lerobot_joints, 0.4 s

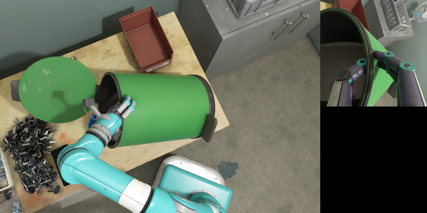R joints -82 24 56 -96 115 82, 302 383 367, 84 -9 -53, 34 -67 66, 0, tips 0 -6 121, 10 5 119, -10 11 123. Torso joints 402. Camera 198 233 1041, 18 8 -98, 37 -93 0
{"j1.pos": -82.4, "j2.pos": 24.3, "j3.pos": 55.9, "j4.pos": -96.1, "j5.pos": 114.8, "j6.pos": 82.0, "grip.pos": 0, "thumb_x.pos": 0.0, "thumb_y.pos": -5.6, "thumb_z.pos": 121.4, "index_x.pos": 9.7, "index_y.pos": 5.1, "index_z.pos": 119.2, "middle_x.pos": -9.7, "middle_y.pos": 10.8, "middle_z.pos": 122.9, "t1.pos": 401.8}

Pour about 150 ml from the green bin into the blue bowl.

{"j1.pos": -81.6, "j2.pos": 23.6, "j3.pos": 57.3, "j4.pos": -94.6, "j5.pos": 113.1, "j6.pos": 83.5, "grip.pos": 0, "thumb_x.pos": 0.0, "thumb_y.pos": 16.8, "thumb_z.pos": 107.4, "index_x.pos": 9.7, "index_y.pos": -2.3, "index_z.pos": 115.4, "middle_x.pos": -9.7, "middle_y.pos": -14.1, "middle_z.pos": 111.3, "t1.pos": 401.5}
